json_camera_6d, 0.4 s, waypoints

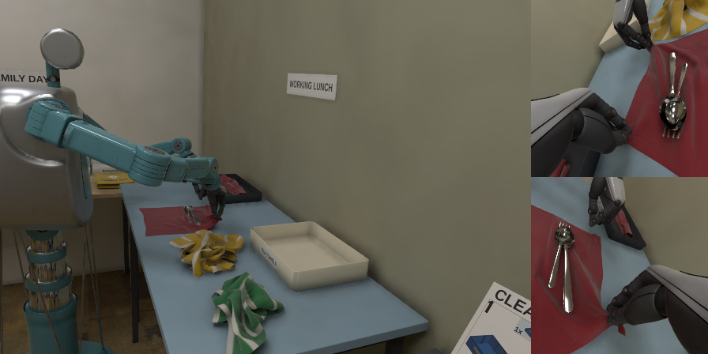R -179 134 1490, -5 97 24, 39 -20 90, 0, tips 13 39 126, 23 49 125, 6 52 127. L -268 77 1697, -6 97 24, -92 -15 36, 0, tips 15 -47 122, 23 -52 126, 4 -46 123. Base. Camera 551, 5 -97 -24
{"right": {"position": [-0.179, 0.134, 1.490], "rotation": [-0.921, -0.141, 0.364, 0.386, -0.201, 0.900], "gripper": 0.000, "thumb": [0.013, 0.039, 0.126], "index": [0.023, 0.049, 0.125], "middle": [0.006, 0.052, 0.127]}, "left": {"position": [-0.268, 0.077, 1.697], "rotation": [-0.385, 0.204, -0.900, -0.921, -0.149, 0.360], "gripper": 0.000, "thumb": [0.015, -0.047, 0.122], "index": [0.023, -0.052, 0.126], "middle": [0.004, -0.046, 0.123]}, "base": [0.000, 0.000, 0.000]}

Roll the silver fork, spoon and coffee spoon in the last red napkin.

{"right": {"position": [-0.179, 0.134, 1.490], "rotation": [-0.921, -0.141, 0.364, 0.387, -0.201, 0.900], "gripper": 0.000, "thumb": [0.018, 0.072, 0.112], "index": [0.018, 0.030, 0.116], "middle": [0.005, 0.039, 0.120]}, "left": {"position": [-0.266, 0.079, 1.697], "rotation": [-0.392, 0.203, -0.897, -0.918, -0.151, 0.367], "gripper": 0.019, "thumb": [0.013, -0.024, 0.124], "index": [0.024, -0.069, 0.128], "middle": [0.000, -0.068, 0.128]}, "base": [0.000, 0.000, 0.000]}
